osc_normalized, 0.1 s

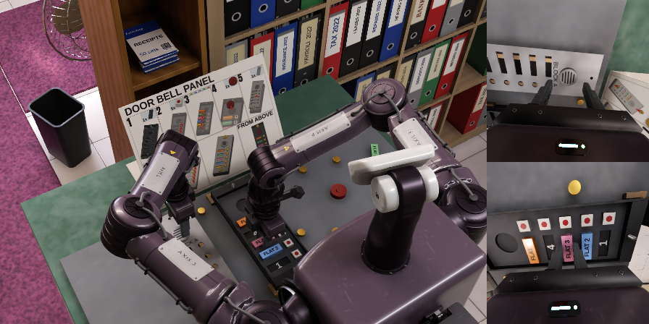R 439 -29 48, 0 0 -100, -100 3 0, 19. L 568 140 92, 0 0 -100, 100 -3 0, 60. Base. Camera -305 503 1441, 54 -34 -77, -54 -84 0

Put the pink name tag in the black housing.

[-0.002, 0.004, -0.005, 0.000, 0.000, 0.000, 1.00, 0.000, 0.000, 0.000, 0.000, 0.000, 0.000, -0.09, 0.000, 0.000, 0.000]
